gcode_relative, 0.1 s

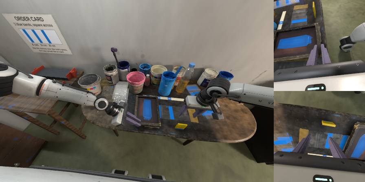R 447 -268 92, 12 0 -99, 2 100 0, 72. L 385 23 53, 1 -68 -74, -100 -2 0, 14. Base. Head 6 47. Camera 150 8 589, 68 7 -73, 10 -100 0

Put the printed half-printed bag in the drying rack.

T1 G91 G1 X16.3 Y-7.6 Z-6.4 A0.0 B2.0 C0.4 S48.2
T2 G91 G1 X0.0 Y0.0 Z0.0 A0.0 B0.0 C0.0 S0.0
